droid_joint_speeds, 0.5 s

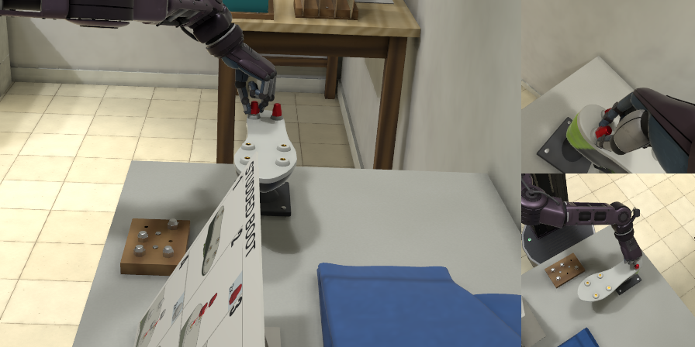R joints 92 11 -107 81 -123 65 -98, 594 42 969, 0 0 -100, 100 1 0, 3, tips 9 28 105, 18 49 105, 5 37 60, -8 33 54, -18 33 48. Torso joints 699. Base. Camera 583 -1344 1499, 2 90 -43, 100 0 4

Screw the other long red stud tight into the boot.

[0.00, 0.00, 0.00, 0.00, 0.00, 0.00, 0.00, 0.96, -0.007, -0.033, 0.008, -0.008, 0.033, 0.010, 0.000, 0.000, 0.000, 0.000, 0.000, 0.000, 0.000, 0.000, 0.000, 0.000, 0.000, 0.000, 0.000]
